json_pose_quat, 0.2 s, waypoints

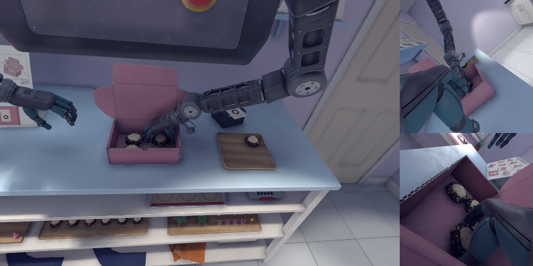R 286 -38 18, 22 1 -98, 10 99 3, 80, tips 14 -1 124, 24 95 125, 6 93 125, -10 42 61. L 218 274 153, 13 -32 -94, 6 95 -31, 62, tips 15 -8 125, 21 -86 126, 4 -86 125, -13 -86 122. Base. Camera -376 -10 624, 74 -21 -64, -16 -98 13
{"right": {"position": [0.286, -0.038, 0.018], "rotation": [0.108, 0.050, 0.993, 0.009], "gripper": 0.080, "thumb": [0.014, -0.001, 0.124], "index": [0.024, 0.095, 0.125], "middle": [0.006, 0.093, 0.125], "ring": [-0.010, 0.042, 0.061]}, "left": {"position": [0.218, 0.274, 0.153], "rotation": [0.072, 0.020, 0.984, -0.161], "gripper": 0.062, "thumb": [0.015, -0.008, 0.125], "index": [0.021, -0.086, 0.126], "middle": [0.004, -0.086, 0.125], "ring": [-0.013, -0.086, 0.122]}, "base": [0.000, 0.000, 0.000]}

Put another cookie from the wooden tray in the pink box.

{"right": {"position": [0.284, -0.038, 0.032], "gripper": 0.077, "thumb": [0.015, 0.002, 0.124], "index": [0.024, 0.093, 0.125], "ring": [-0.010, 0.041, 0.065]}, "left": {"gripper": 0.063}}
